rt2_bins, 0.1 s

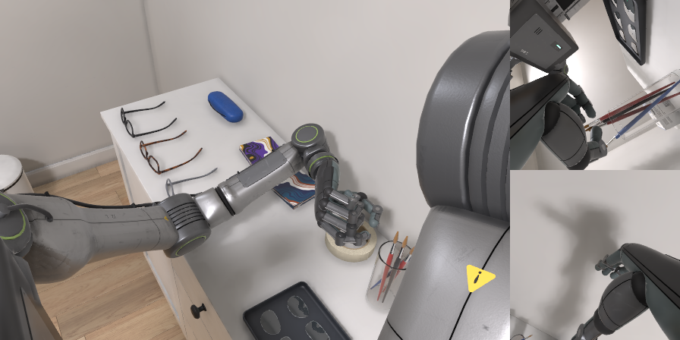R 671 48 741, 16 3 -99, 99 3 16, 114, tips 18 -13 147, 25 124 148, 5 125 149, -15 125 145, -33 123 122. L 663 152 173, 34 -94 0, 94 34 -1, 7, tips 21 -38 128, 21 -74 130, 7 -52 88, -12 -48 78, -26 -47 70. Camera 211 -169 783, 38 63 -67, 86 -51 0

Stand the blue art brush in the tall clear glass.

0 128 128 128 128 128 128 0 128 128 128 128 128 128 128 128 128 128 128 128 128 128 128 125 139 137 128 128 128 211 128 130 127 128 126 128 128 128 128 128 128 128 128 128 128
